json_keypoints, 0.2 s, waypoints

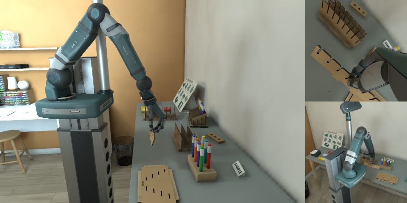R 41 439 157, 10 -33 -94, -15 93 -34, 0, tips 15 40 124, 21 55 126, 4 55 125. Base. Camera 913 529 534, -96 -10 -26, -9 100 -2
{"arm": {"points": [29.1, 478.9, 269.9, 42.8, 430.0, 160.7, 39.9, 448.6, 153.9], "thumb": [15.1, 40.3, 124.5], "index": [20.7, 54.6, 125.6], "middle": [3.8, 55.3, 124.9]}, "base": [0.0, 0.0, 0.000]}

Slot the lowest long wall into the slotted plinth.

{"arm": {"points": [29.0, 478.9, 270.0, 42.9, 430.0, 160.8, 40.0, 448.5, 154.0], "thumb": [16.1, 50.4, 121.0], "index": [20.3, 47.8, 123.2], "middle": [4.1, 51.7, 123.4]}, "base": [59.9, 0.0, 0.001]}
